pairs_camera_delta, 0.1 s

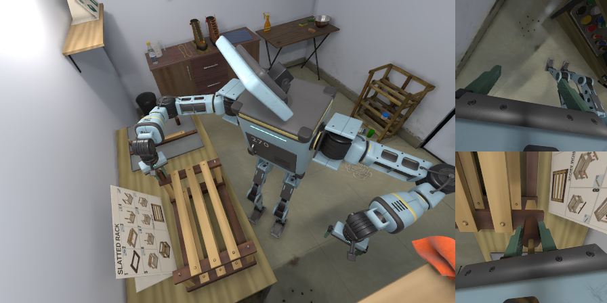R -320 113 1011, 9 63 77, -83 48 -29, 29. L 465 379 864, 9 63 77, -80 -42 43, 110. Base. Camera 1084, -9 -63 -77

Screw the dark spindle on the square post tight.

R: position x=+0 y=+0 z=+0 rotation rx=+2.7 ry=+18.3 rz=+21.7 grip=-4 | L: position x=+0 y=+0 z=+0 | base forward=+0 left=+0 turn_left=+0.0
